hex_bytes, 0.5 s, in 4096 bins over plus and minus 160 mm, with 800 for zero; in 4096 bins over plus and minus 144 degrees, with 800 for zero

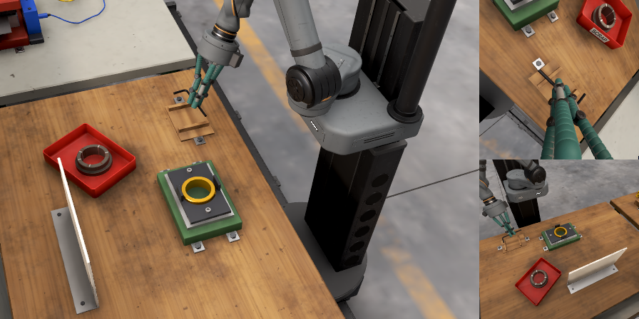R -53 1127 1266, -34 88 -33, -77 -46 -44, 12. Base. Camera 1209, 5 73 68, 100 -6 0

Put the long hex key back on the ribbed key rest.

77671F93C7F57F583BFFF800800800
